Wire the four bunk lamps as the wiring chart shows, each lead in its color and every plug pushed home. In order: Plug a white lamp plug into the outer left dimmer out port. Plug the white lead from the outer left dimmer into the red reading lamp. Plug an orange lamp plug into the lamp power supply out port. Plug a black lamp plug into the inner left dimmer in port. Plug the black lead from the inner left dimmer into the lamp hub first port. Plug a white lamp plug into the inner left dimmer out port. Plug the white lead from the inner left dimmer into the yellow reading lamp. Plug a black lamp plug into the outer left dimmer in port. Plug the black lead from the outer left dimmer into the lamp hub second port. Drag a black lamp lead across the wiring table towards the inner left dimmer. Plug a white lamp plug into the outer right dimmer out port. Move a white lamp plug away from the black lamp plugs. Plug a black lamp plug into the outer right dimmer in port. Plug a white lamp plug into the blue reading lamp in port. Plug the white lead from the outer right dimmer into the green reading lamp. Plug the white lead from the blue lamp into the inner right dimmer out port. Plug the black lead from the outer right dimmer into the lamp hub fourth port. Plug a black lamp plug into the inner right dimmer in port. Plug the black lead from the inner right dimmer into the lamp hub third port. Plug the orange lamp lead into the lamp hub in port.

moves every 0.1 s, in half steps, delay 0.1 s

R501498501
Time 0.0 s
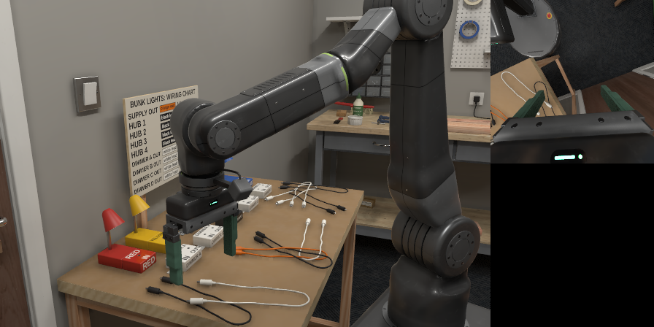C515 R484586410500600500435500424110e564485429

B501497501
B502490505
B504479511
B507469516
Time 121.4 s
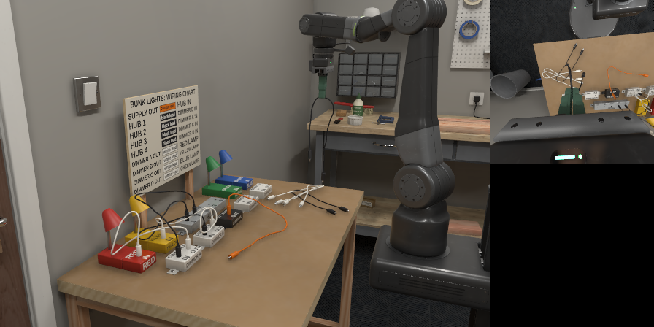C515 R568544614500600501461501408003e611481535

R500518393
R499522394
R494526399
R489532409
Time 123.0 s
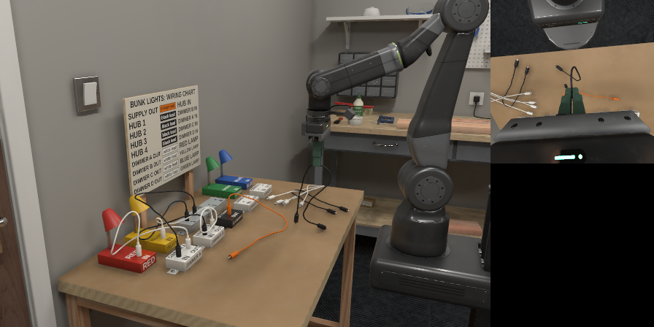C515 R553585549500600501461501408003e629481521

R478568450
R478568450
R478568450
R479568452
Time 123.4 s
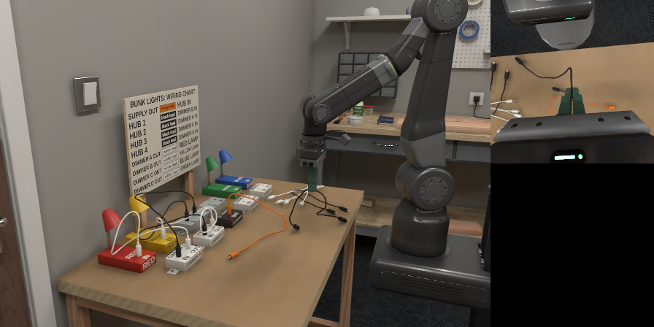C515 R548602537501600501461501408003e613480523

R481570451
R481568451
R480568454
R481562460
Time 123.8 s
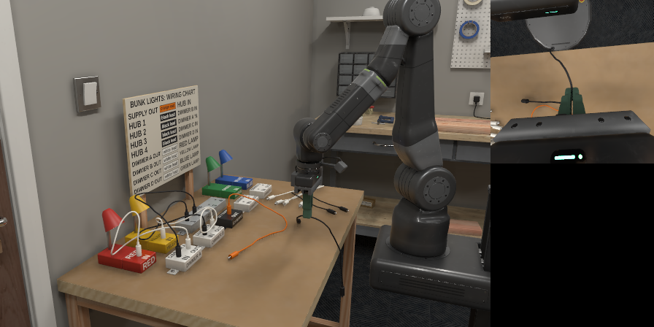C515 R544616527501600501461501408003e600482520

R484556465
R490548471
R492546475
R491544477
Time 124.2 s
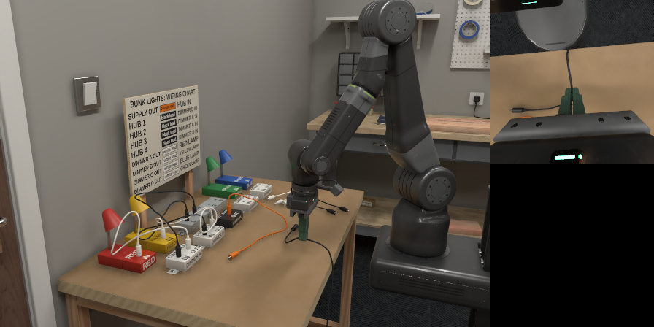C515 R541628520500600501461501408003e584487514

R490544478
R491542480
R493536483500500500525
R497520490
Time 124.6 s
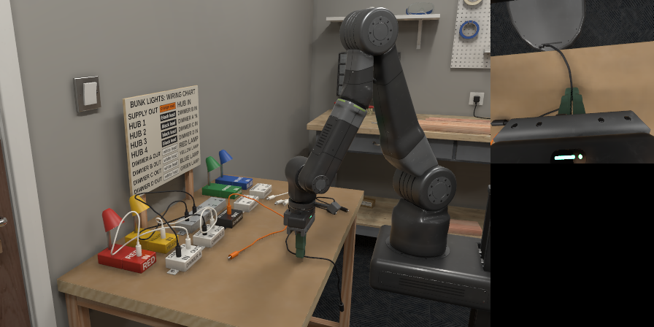C515 R538639515501600501461501408003e570494507

hold
hold
hold
hold
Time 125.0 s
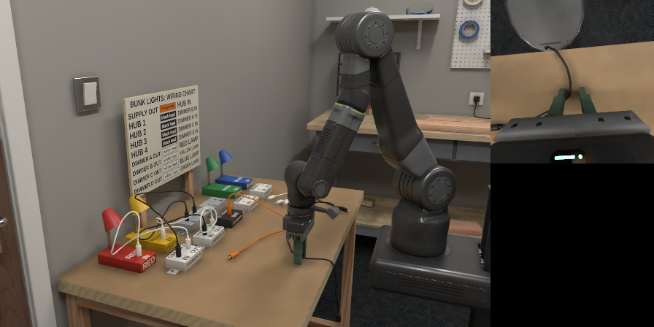C515 R538640514501600501461501408028e569494507

hold
hold
hold
hold
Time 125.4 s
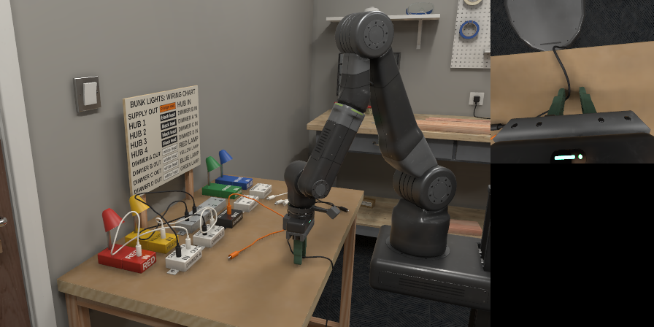C515 R538640514500600501461501408028e569494507

R502500503
hold
hold
hold
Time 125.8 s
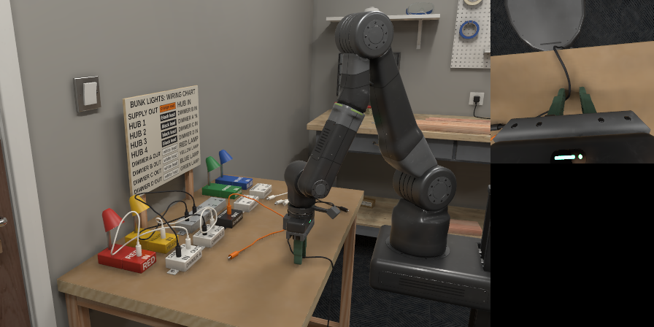C515 R538640515500600501461501408028e569494507

hold
hold
hold
hold
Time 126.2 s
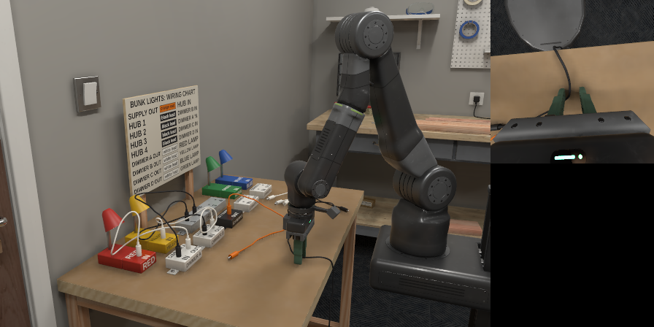C515 R538640515500600501461501408028e569494507

hold
hold
hold
hold
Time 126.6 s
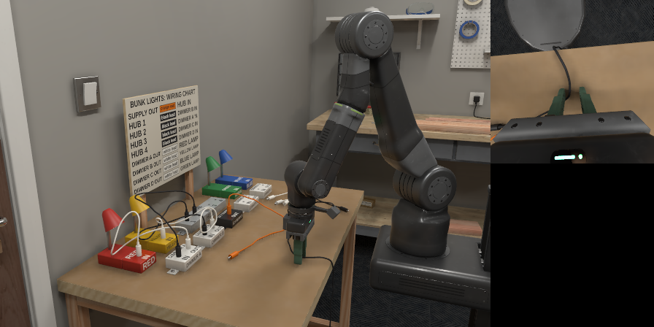C515 R538640515500600501461501408028e569494507

hold
hold
hold
hold
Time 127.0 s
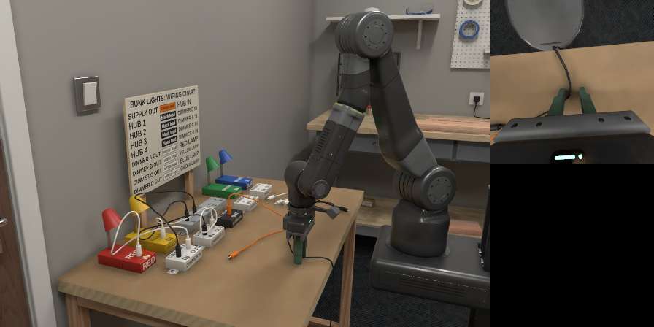C515 R538640515500600501461501408028e569494507

hold
hold
hold
hold
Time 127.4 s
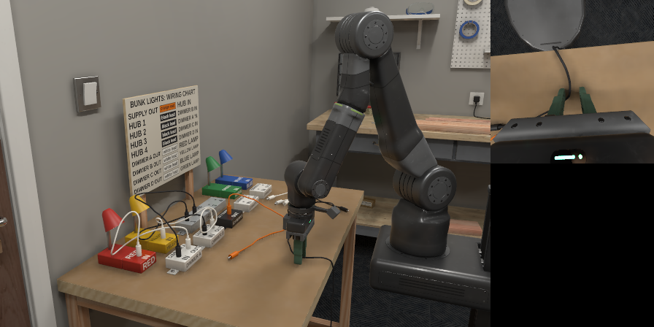C515 R538640515500600501461501408028e569494507

hold
hold
hold
hold
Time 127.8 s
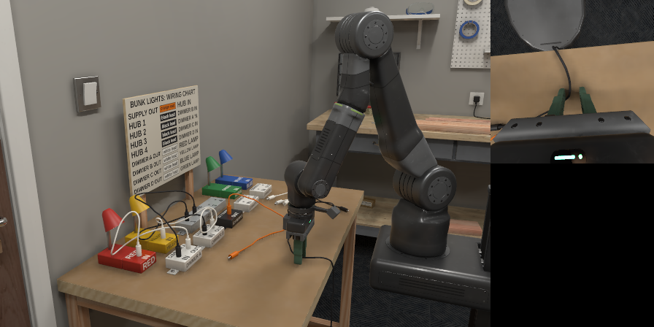C515 R538640515500600501461501408028e569494507

hold
hold
hold
hold
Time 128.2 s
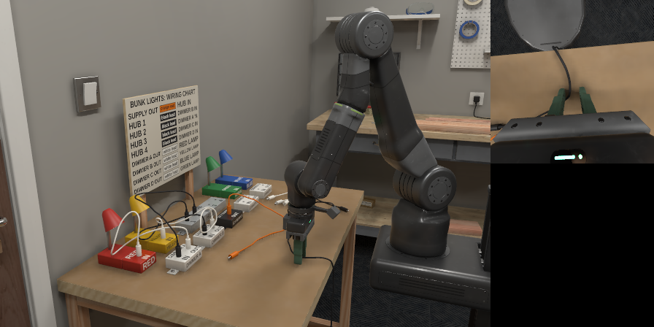C515 R538640515500600501461501408028e569494507

R501470502
R502440503498502501500
R503418512495510499500
R503414529492520493500
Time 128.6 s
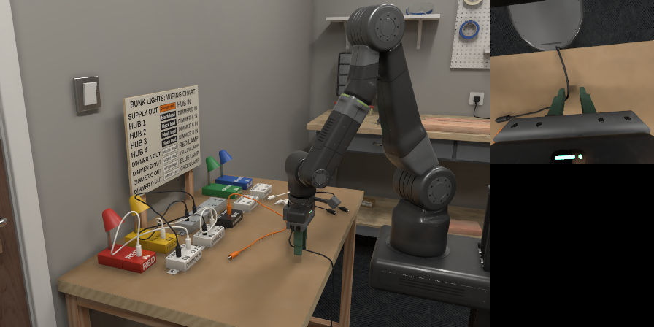C515 R538631515500600500459500409028e576490509

R503430556487534489500
R503452581481546488500
R502470598477550488500
R501478608478550490500
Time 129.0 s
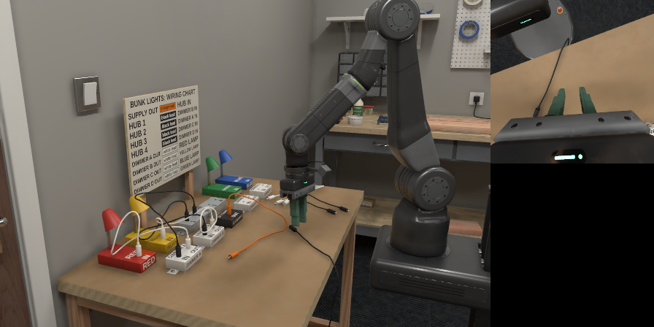C515 R539617532506599484432492427028e589485524

R502486615478550490500
R503494616478550490500
R503500616479548492500
R503502616477546493500
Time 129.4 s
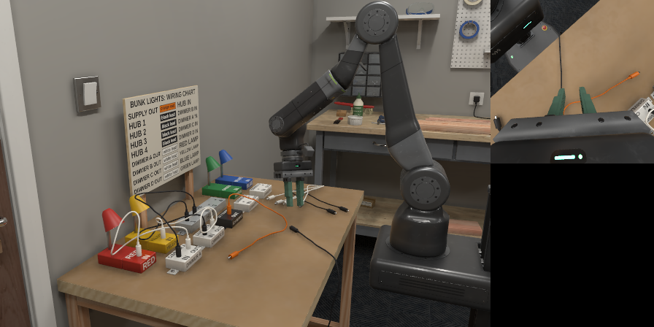C515 R539615557503594465409488460028e584488539

R502504615476546495500
R502506615476546495500
R500508616477546497500
R500510616477546497500
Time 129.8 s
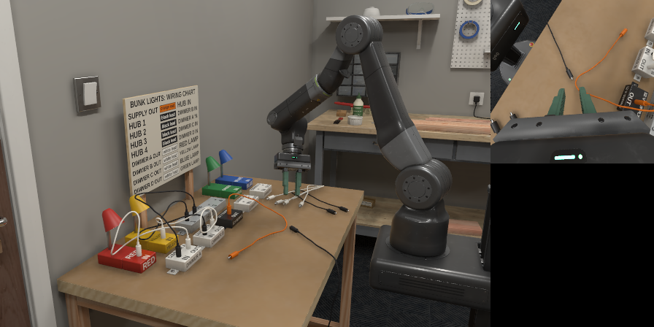C515 R539616583491586449401487496028e579496561

R500512616478546499500
R499514614477546500500
R498516615478548501500
R496518616476548502500
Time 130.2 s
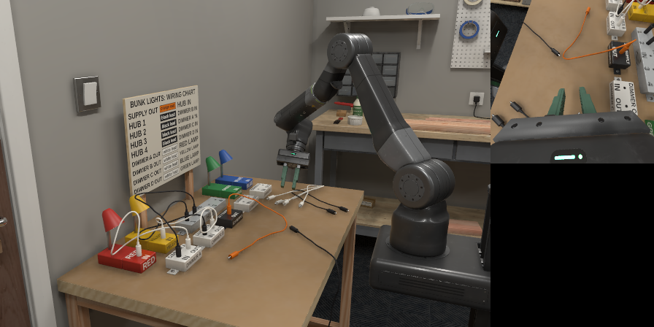C515 R538619605474577442405490528028e579504577

R496520611477548504500
R495526607477550504500
R492528590478548506500
R489528573482542506500
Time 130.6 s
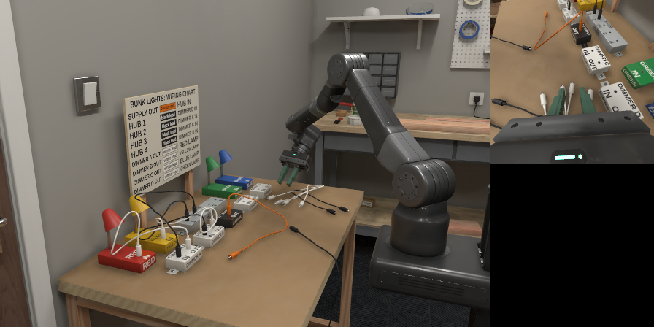C515 R537624630451565442422496562028e584518597

R488526547489530504500
R488524523495518503500
R492514510498508501500
hold
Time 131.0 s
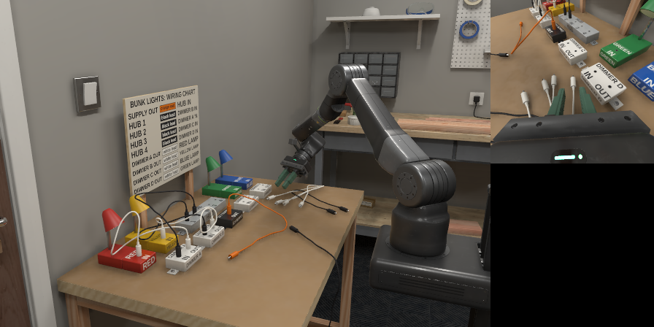C515 R535630640438559448436500577028e586528606

hold
hold
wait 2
R501498495
R500498493
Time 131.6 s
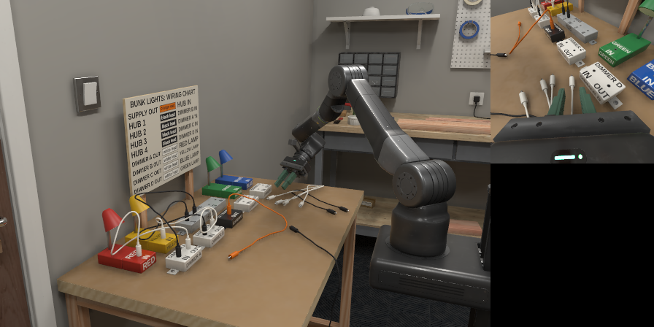C515 R535630640438559448436500577028e586528606

hold
hold
hold
R488506488500502500494
R475512477
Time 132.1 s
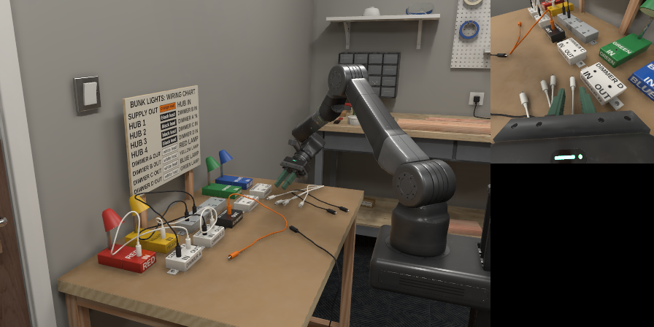C515 R535630639438559448436500577028e586527605

R467516471
R469520471
R478524478
R485526486
